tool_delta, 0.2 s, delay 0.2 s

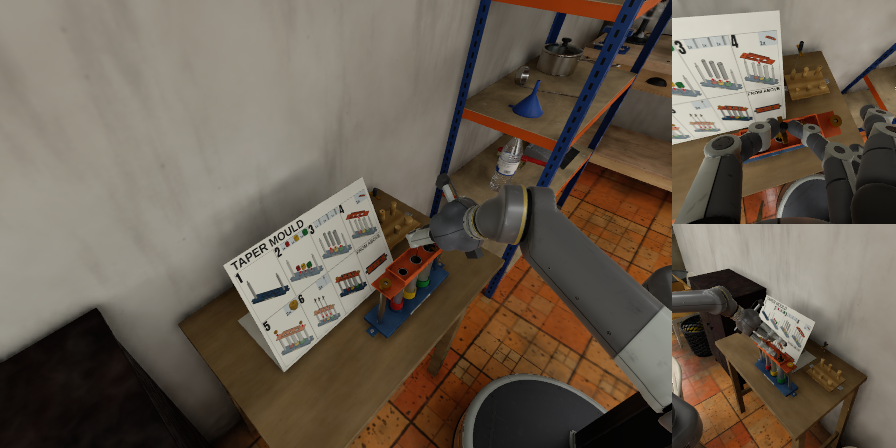R 191 559 555, -29 73 61, 88 -5 47, 8, tips 0 -17 176, 30 105 171, 0 14 178, -30 107 171. Base. Camera 822, -1 69 72, 100 1 0

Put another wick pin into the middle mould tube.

R463497540500500500492t500505498i500500500m500493497r500500500 B500500500
